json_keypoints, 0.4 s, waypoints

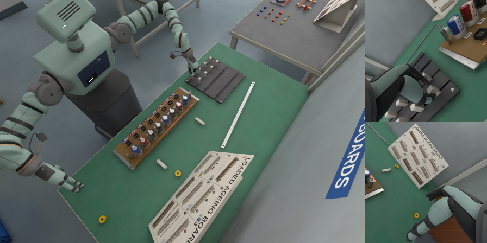R 501 -421 231, 0 0 -100, 100 0 0, 81, tips 13 -10 103, 18 89 104, 3 90 105. L 524 348 49, 0 0 -100, -99 13 0, 14, tips 13 -21 104, 13 -57 105, 5 -37 62. Base. Camera 892 -281 832, -28 37 -89, 84 55 -3
{"right": {"points": [501.3, -420.7, 350.9, 450.6, -420.7, 231.1, 551.2, -420.6, 230.7], "thumb": [12.6, -10.5, 103.3], "index": [17.8, 89.2, 104.2], "middle": [3.5, 89.7, 105.2]}, "left": {"points": [524.6, 348.3, 169.1, 507.5, 350.1, 49.2, 541.1, 345.8, 49.1], "thumb": [12.6, -20.6, 104.3], "index": [12.9, -57.4, 105.3], "middle": [5.2, -36.7, 62.3]}, "base": [0.0, 0.0, 0.000]}

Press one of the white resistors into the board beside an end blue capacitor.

{"right": {"points": [501.0, -420.8, 351.0, 450.4, -420.8, 231.2, 551.0, -420.6, 230.9], "thumb": [12.6, -10.3, 103.3], "index": [17.8, 89.0, 104.3], "middle": [3.4, 89.6, 105.3]}, "left": {"points": [524.4, 348.5, 162.5, 507.7, 350.3, 42.6, 540.5, 346.1, 42.5], "thumb": [12.5, -22.1, 104.3], "index": [12.8, -56.0, 105.3], "middle": [5.6, -37.1, 62.0]}}
